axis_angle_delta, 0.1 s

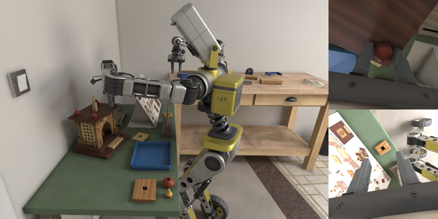R 370 -294 308, 0 0 -100, -99 -12 0, 42. L 494 229 218, 0 0 -100, 47 -88 0, 34. Base. Camera -297 997 633, 47 -79 -39, -86 -51 0

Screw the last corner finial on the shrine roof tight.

left position: 0.1 0.1 0.1; rotation: 0.00 0.00 1.00 30.2; gripper: 4.1
base: 0.0 0.0 0.0
